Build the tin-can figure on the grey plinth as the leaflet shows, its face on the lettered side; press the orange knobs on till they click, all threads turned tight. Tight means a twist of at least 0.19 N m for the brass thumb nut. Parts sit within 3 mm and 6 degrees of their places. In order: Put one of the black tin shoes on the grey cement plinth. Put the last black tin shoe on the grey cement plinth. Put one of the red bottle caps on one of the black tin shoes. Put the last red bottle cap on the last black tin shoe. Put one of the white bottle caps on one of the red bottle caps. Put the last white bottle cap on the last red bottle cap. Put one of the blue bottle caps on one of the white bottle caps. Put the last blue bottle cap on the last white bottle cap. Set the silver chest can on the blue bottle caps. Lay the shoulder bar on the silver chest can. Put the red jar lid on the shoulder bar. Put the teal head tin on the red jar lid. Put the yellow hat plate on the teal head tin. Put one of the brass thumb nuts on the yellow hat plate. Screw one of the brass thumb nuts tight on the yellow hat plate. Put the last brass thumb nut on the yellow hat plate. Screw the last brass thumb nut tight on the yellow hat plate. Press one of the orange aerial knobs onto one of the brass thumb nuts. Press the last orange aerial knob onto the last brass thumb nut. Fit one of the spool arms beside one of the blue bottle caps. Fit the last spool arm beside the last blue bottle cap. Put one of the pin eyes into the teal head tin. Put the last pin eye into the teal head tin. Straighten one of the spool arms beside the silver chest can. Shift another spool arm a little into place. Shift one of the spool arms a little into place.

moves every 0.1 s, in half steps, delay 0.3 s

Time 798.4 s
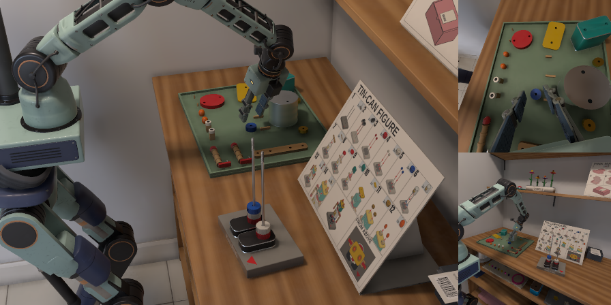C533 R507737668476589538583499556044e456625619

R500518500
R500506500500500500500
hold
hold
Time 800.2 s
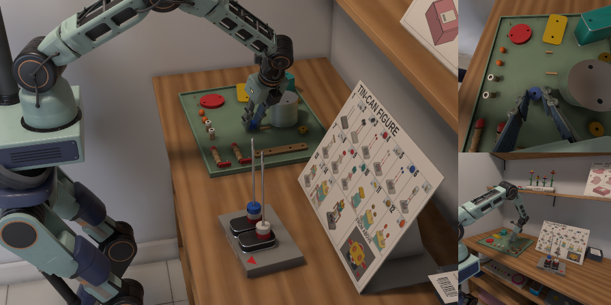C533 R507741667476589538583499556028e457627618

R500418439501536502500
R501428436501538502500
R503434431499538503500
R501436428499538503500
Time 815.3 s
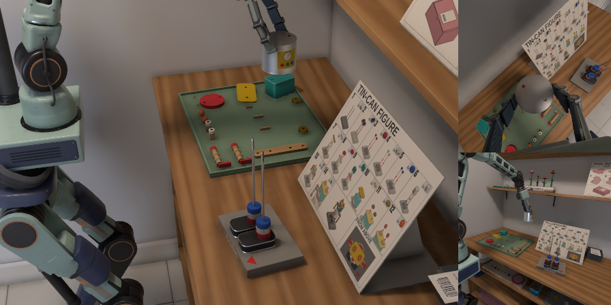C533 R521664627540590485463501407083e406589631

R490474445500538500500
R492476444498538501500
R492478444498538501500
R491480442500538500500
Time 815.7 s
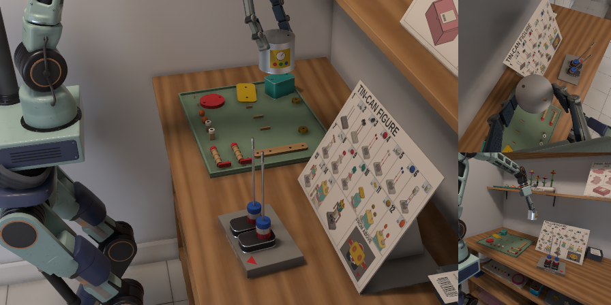C533 R519658617535591476442501419083e408589632

R491482442500538500500
R492482439500538500500
R490484440498536501500e531514509
R490486440498538501500
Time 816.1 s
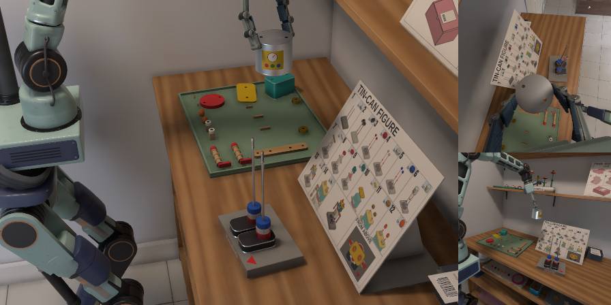C533 R517653605526591467421501439083e412591632

R491488442500538500500
R492492439500538500500
R489494438498538501500
R489496438498538501500
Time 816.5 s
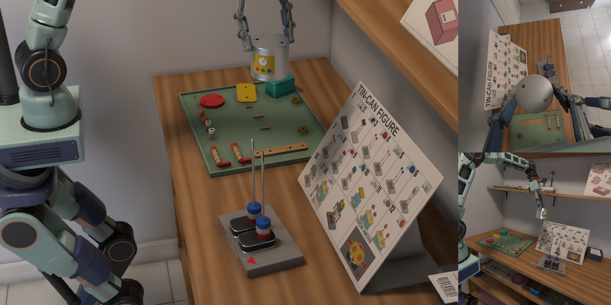C533 R514649590514591461406501467083e419594633

R492502439499536498500
R491504437499538498500
R489508438500538500500
R490514440500536500500
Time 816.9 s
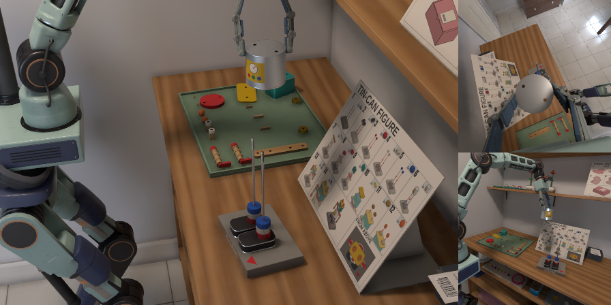C533 R512648579504591459400500491083e428598631

R489524434498534501500
R489536434498532501500
R491552442500526500500
R493562452499520498500
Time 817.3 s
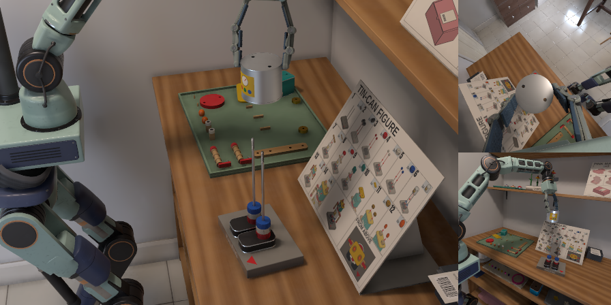C533 R510650564491591460403501523083e437604625

R494556471
R497542490500504500500
R499520498
hold
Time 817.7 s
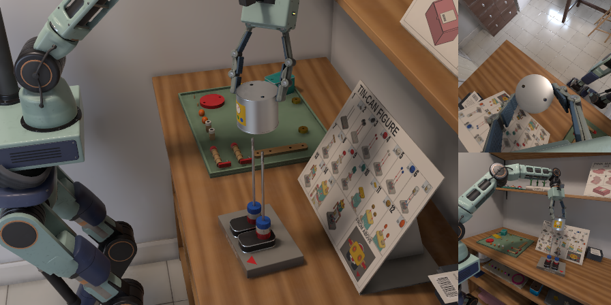C533 R508660551483591462409500543083e444611619

hold
hold
R501500502
R501504502
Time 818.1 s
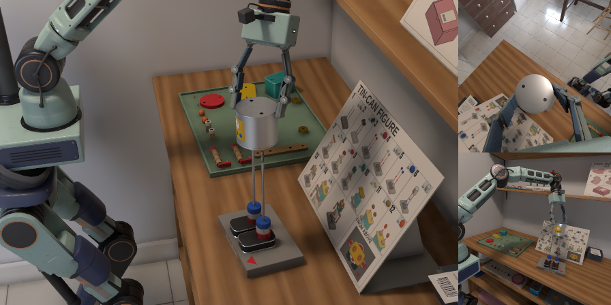C533 R508666549482591463410500544083e445611619

R501508502498500501500
R501510502
R501508502499498503500
R500508500
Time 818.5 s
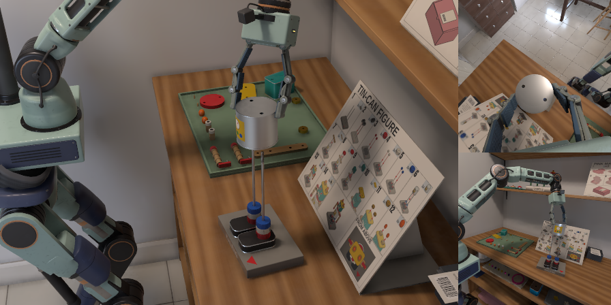C533 R508666550482591463410500544083e445611620

R500508500
R500508500
R500508500
R500510500
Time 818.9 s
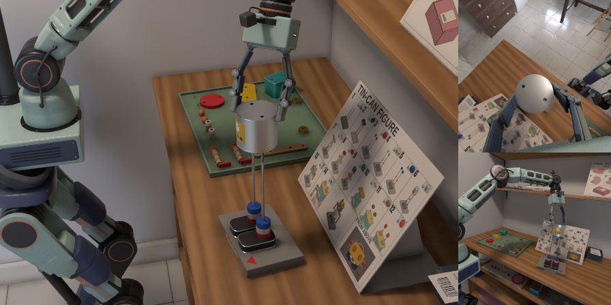C533 R508668550481590462410499543083e445612620

R500510500
R500508500
R500508500
hold
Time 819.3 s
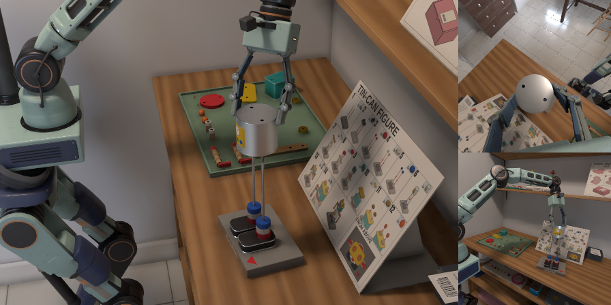C533 R508670550481590462410499543083e446612621

hold
hold
R500516500
R500534500
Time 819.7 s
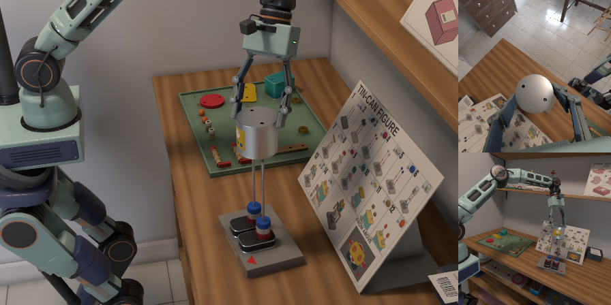C533 R508672550481590462410500543083e446612621

R501558502
R501572502
R500582500
R500582500
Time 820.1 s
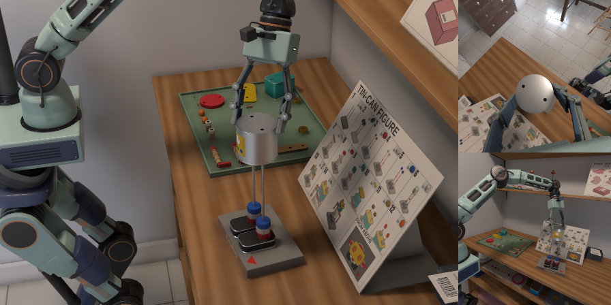C533 R508677550481590462410499543083e446612621

R500584500
R501584502
R500576500
R500566500
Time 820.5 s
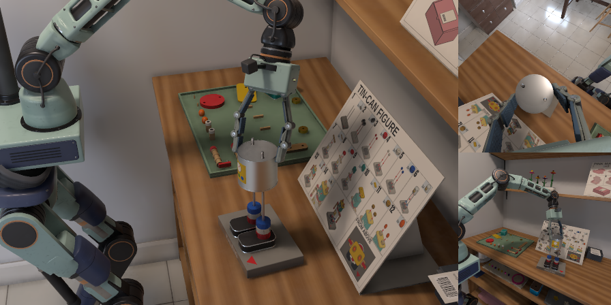C533 R508694550481590462410499543083e449615623

R500550500
R501536502501500497513
R501516502
R500504500500500500500
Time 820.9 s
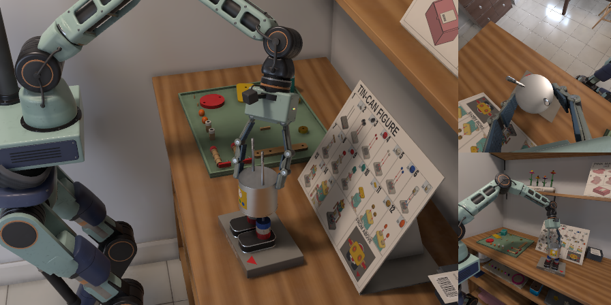C533 R508710550481590462410499543083e453620624

hold
hold
hold
R504484507
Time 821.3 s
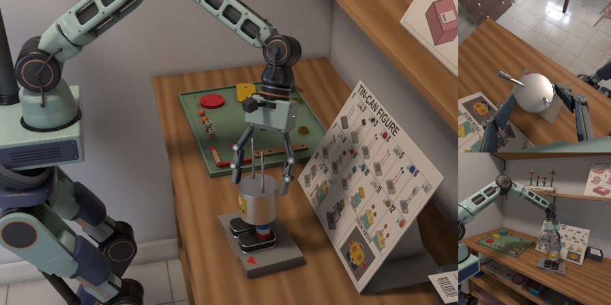C533 R508714550481591462410500544097e454621624

R505466515500500500493
R508448529502502499500
R504440543504506498483
R495454565505512497500
R484482580507520496485
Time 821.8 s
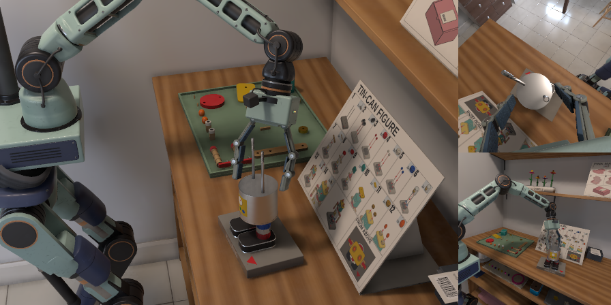C533 R509710551481591462410500544096e453620625

R483512590511526495500
R485534593513530491482
R489546593513532491500
R495550592513532491483
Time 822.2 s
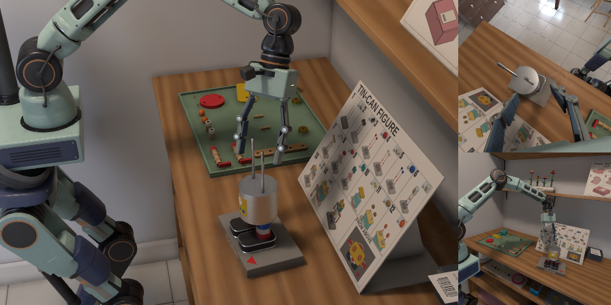C533 R508701562481592466413500549078e448615630

R503556590512532489500
R510556589512532489492
R514554589512532487500
R519554589509532487500
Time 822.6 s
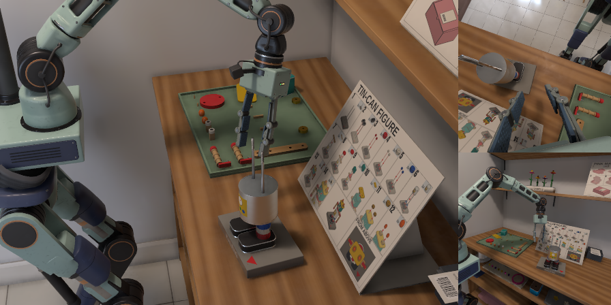C533 R506710584481596480428500570050e445613636

R519552591509532487500
R522552592508530485500
R522548588508530485500
R523546589506530486500
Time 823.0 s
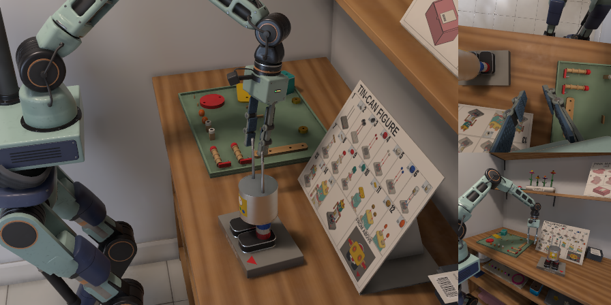C533 R509722604487599492447500585042e446615642

R522542583505524488500
R518536576504516489500
R510526560502510495500
R505516540501504497500
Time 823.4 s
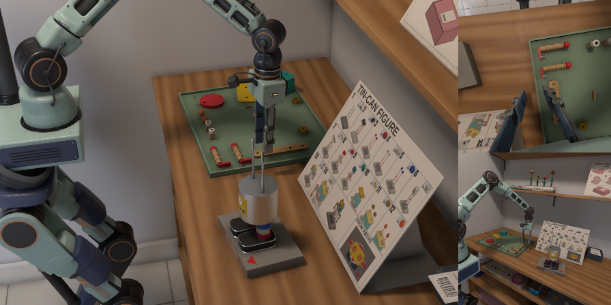C533 R514733623496600499468500595042e446618649

R503506519
R500502504
hold
hold
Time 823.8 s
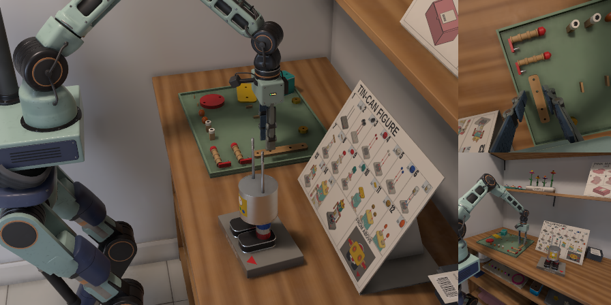C533 R516739636500600500476500597042e445621655

R499516498
R499534498
R501538497
R499528498
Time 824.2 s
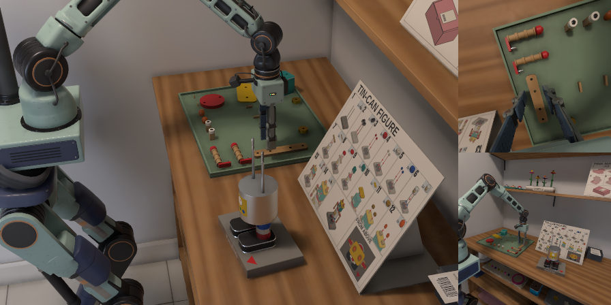C533 R516739637501600501476500597042e445621656

R500512500
hold
R500500500
R500500500500500500460
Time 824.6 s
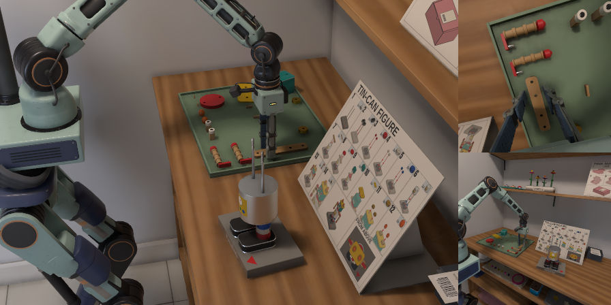C533 R516746637501600501476500597042e448624656

R500500500500500500460
R500500500500500500460
hold
hold
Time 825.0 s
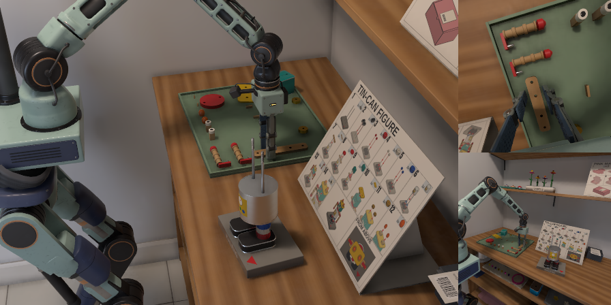C533 R517746637501600501476500597036e448624656

hold
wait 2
R500482500
R499462498500498500500
R495434491500492500500
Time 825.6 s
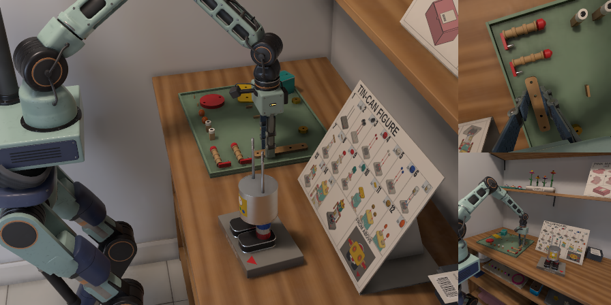C533 R517746637501600501476500597027e448624656

R491416482500486500500
R485408470500478500500
R481418463499470503500
R482424455499466503500
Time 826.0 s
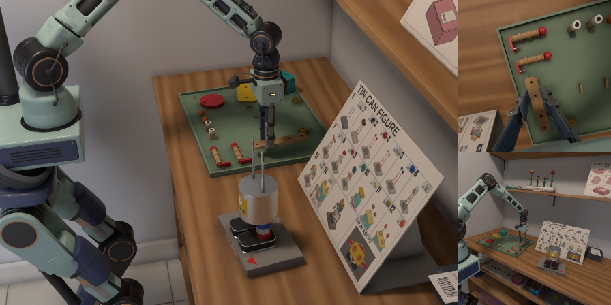C533 R516736635501600501472500596027e445620655

R484430450501464502500
R484434446500462500500
R482438442500462500500
R483438441498462501500
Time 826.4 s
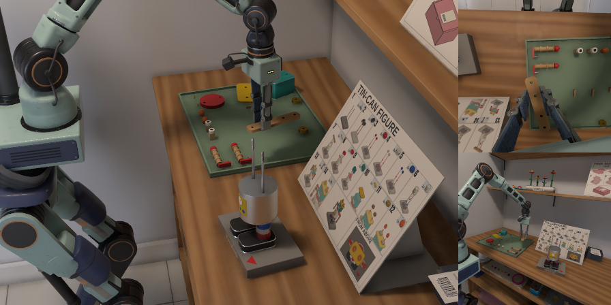C533 R512718627501600501451500587027e437609648

R486440437498464501500
R490444436500464500500
R491446433501462502500
R492448432501462502500
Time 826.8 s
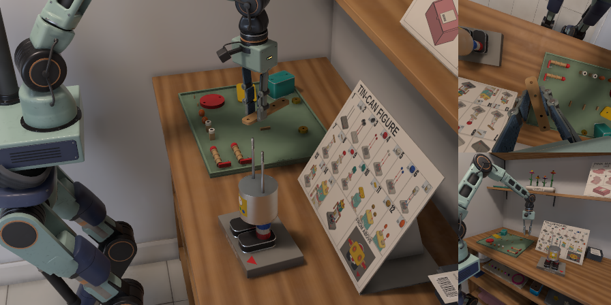C533 R508704614501600500429501570027e431602640

R496450430498464501500
R497454428498464501500
R499456427500464500500
R502458425500462500500
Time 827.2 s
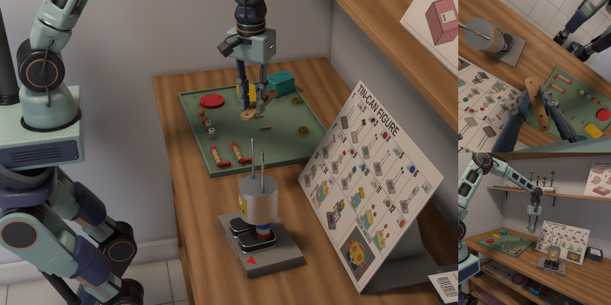C533 R506693600501600501412500547027e428598631

R505462426500462500500
R508466424500464500500
R510470419500464500500
R509476417500462500500
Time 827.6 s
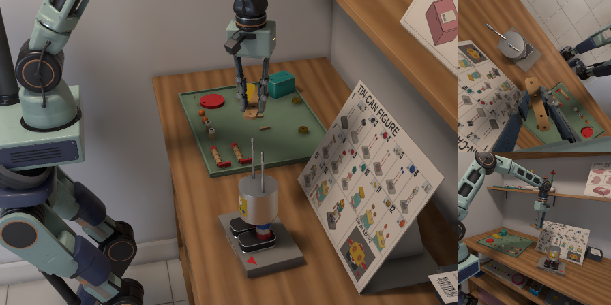C533 R506683584501600501402500521027e429598624

R509482417499462498500
R511490416499464498500
R510498414500468500500
R509508412500474500500
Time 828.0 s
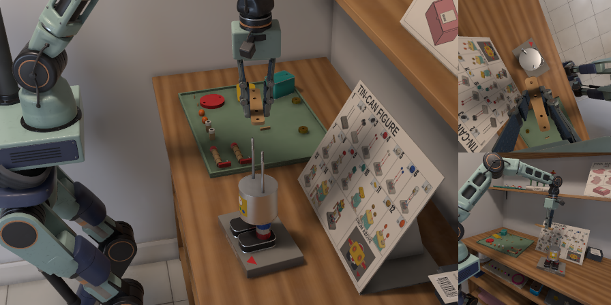C533 R508677566500600501400500493027e434602615

R506514419499482498500
R501514436499490498500
R501512457499496498500
R499506480497498499500
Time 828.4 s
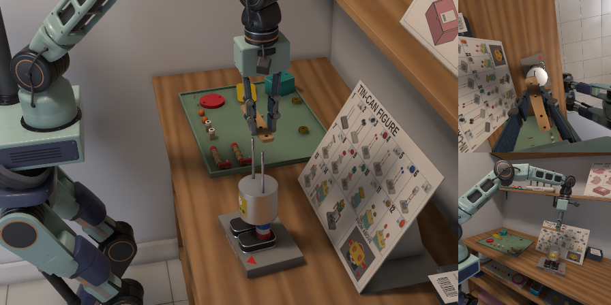C533 R510677547500600501404500471027e440610602

R499502494
hold
hold
hold
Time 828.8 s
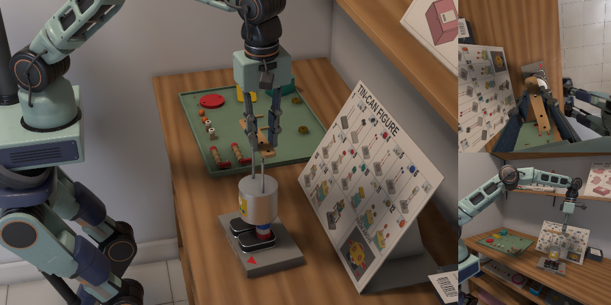C533 R510679539501600500405501468027e442614596

R501504502
R503508501501500502500
R503508501
R502508499501502502500
R500508500
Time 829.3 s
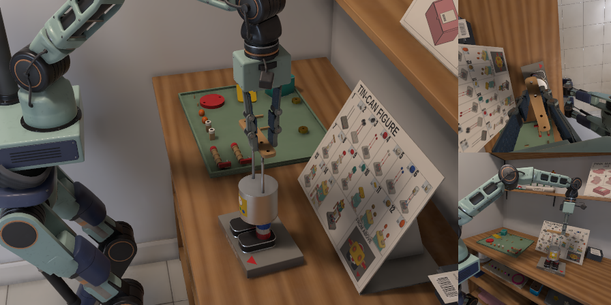C533 R510679540501600500405501468027e442614596

R500510500
R500510500
R500508500
R500508500
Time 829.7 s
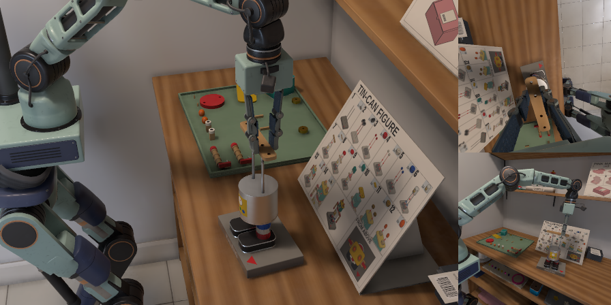C533 R510681539500600500405500469027e443615595

R500510500
R500510500
R500510500
hold
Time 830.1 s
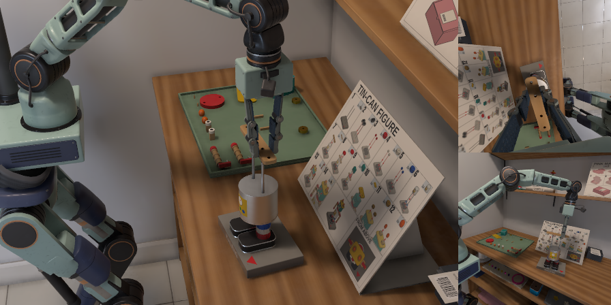C533 R510683539500600500405500469027e443615596

hold
hold
R500514500
R500534500
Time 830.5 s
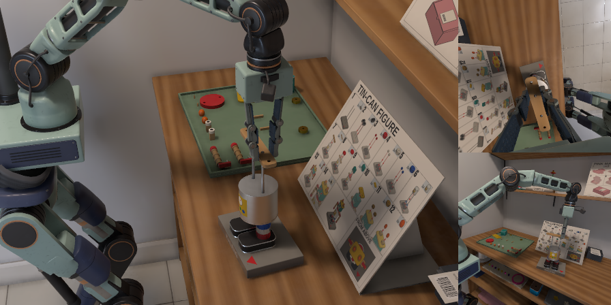C533 R510685539500600500405500469027e444615596

R501558502
R500572500
R500574500
R500564500
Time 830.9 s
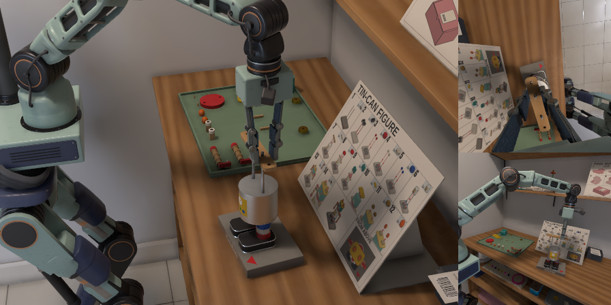C533 R510688539500600500405500469027e444616596

R500548500
R500536500500500500512
R500516500
hold
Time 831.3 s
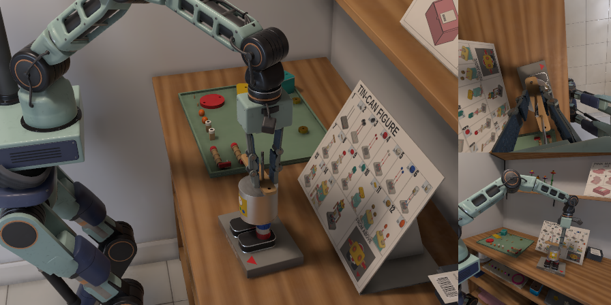C533 R510703539500600500405500469027e446618596

hold
hold
R500500500
hold
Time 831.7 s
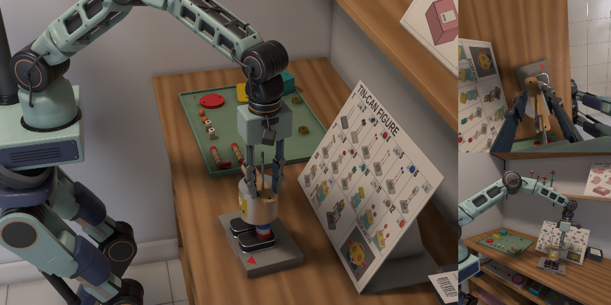C533 R510708540500600501405500469039e447619596

hold
R500482500
R498464505500500500506
R489452522e484472526
R477452543500502500508
R468462570500504500500
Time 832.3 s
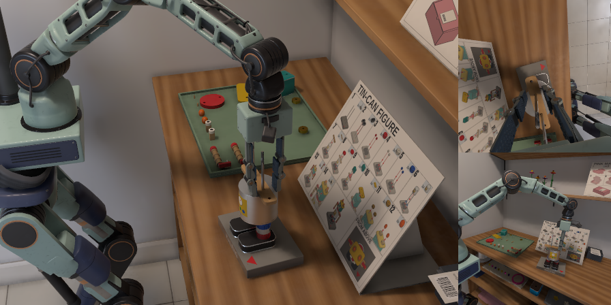C533 R510705540500600500405500469040e447618596

R461480587500504500506
R460496599501506502500
R463506600501510502506
R465512599501510502500
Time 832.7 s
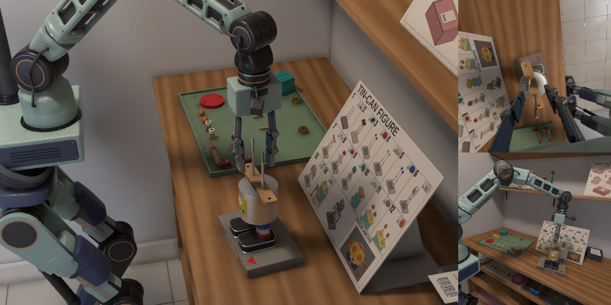C533 R505697551500600500404501470052e441610604

R467516602501510502506
R471518602501510502500
R475520600500510500507
R475522600500510500500
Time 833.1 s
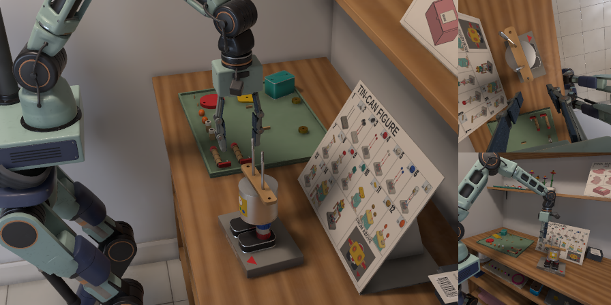C533 R497698572501600500403501477063e430599616

R476524602501510502506
R481524599503508501500
R482526601502508499506
R483526603500510500500
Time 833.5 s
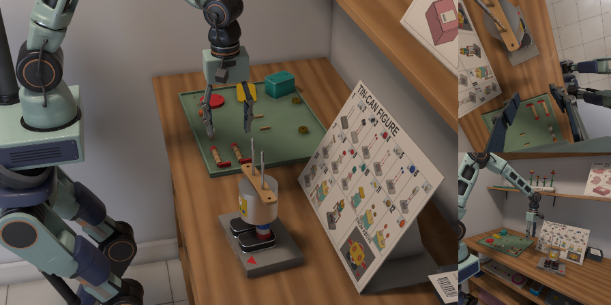C533 R491703595501600500401501484075e420594625

R485528602501510502506
R486528601503510501500
R485528599502510499500
R486530604500510500500
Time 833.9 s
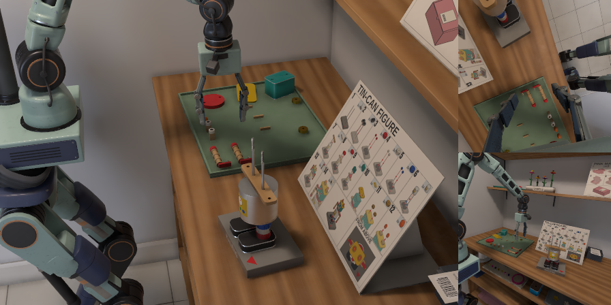C533 R488709617501600500400501491086e415592631

R489530602500508500500
R490530599502508499500
R490530599502510499500
R492532598500510500500
